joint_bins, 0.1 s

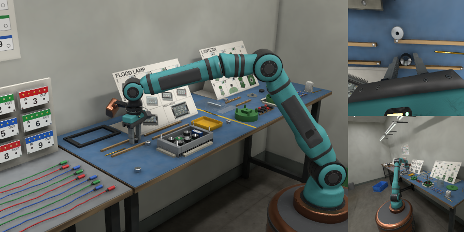R joints -45 29 76 0 75 32, 677 618 14, -1 0 -100, -22 98 0, 39. Base. Camera -501 1696 730, 62 -70 -36, -75 -66 1

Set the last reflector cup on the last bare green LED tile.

128 128 128 128 128 128 0 128 128 128
